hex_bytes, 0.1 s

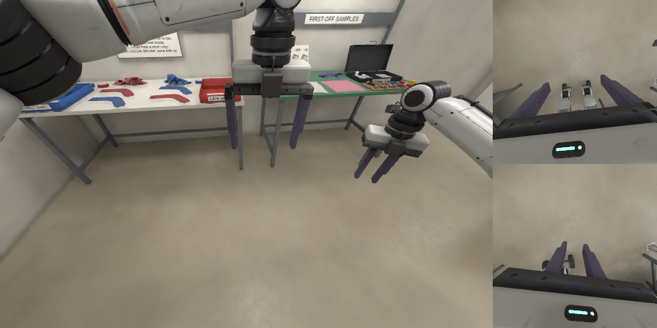R 395 397 369, 0 100 0, 92 0 -40, 40. L 41 228 321, 0 100 0, 100 0 0, 128. Base. Head 0 43. Camera 1376, 0 68 73, 100 0 0

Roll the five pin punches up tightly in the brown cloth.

800800800800800800B008008008008008008000008947FF79F800800
